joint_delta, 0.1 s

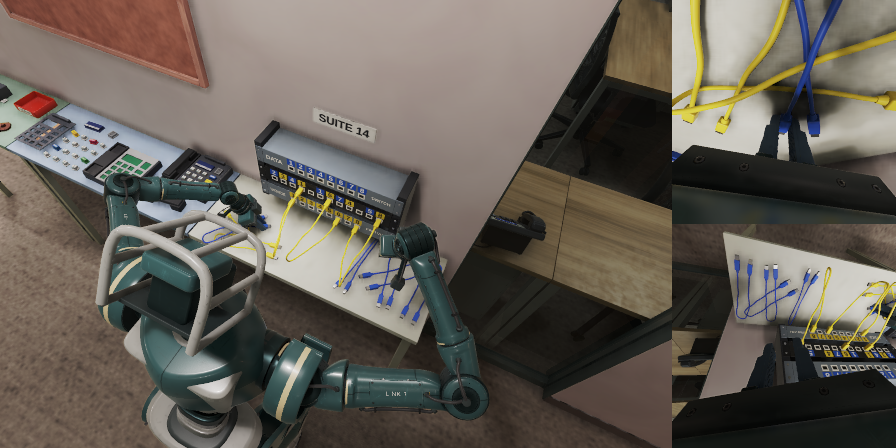R joints 119 71 -80 114 105 -96 25, 412 -289 1110, 40 17 -90, -39 92 0, 26. L joints 95 51 -119 96 99 -41 -18, 514 212 776, 23 -35 -91, 84 55 0, 14. Torso joints 308. Base. Camera -128 -345 1929, 54 23 -81, 44 -90 4

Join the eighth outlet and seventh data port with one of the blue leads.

L504510499509499497499486
